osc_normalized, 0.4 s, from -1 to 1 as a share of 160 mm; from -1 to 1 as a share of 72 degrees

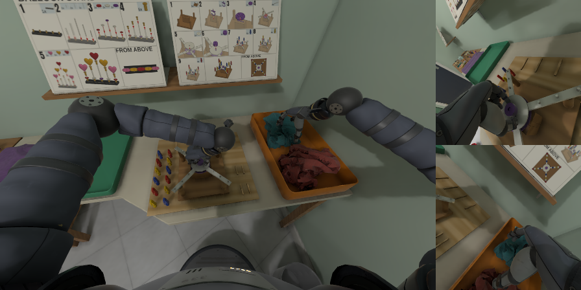R 564 -286 221, 0 1 -100, 95 32 0, 92, tips 15 -7 124, 24 101 125, 6 100 125, -10 40 66, -21 40 60. L 478 74 128, 1 0 -100, -40 -92 0, 21, tips 15 -22 124, 15 -72 125, 6 -44 74, -10 -40 66, -21 -39 60. Base. Head 0 49. Camera 128 0 631, 66 0 -75, 0 -100 0

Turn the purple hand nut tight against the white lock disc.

[0.000, 0.000, 0.000, 0.000, 0.000, 0.000, -0.93, 0.000, 0.000, 0.000, 0.000, 0.000, 0.000, 0.000, 0.000, 0.000, 0.000, 0.000, 0.000, 0.000, 0.000, 0.000, 0.000, 0.001, -0.002, 0.000, 0.000, 0.000, 0.80, 0.000, -0.030, 0.000, 0.001, 0.042, 0.001, 0.000, 0.000, 0.000, 0.000, 0.000, 0.000, 0.000, 0.000, 0.000, 0.000, 0.000, 0.000, 0.000, 0.000]
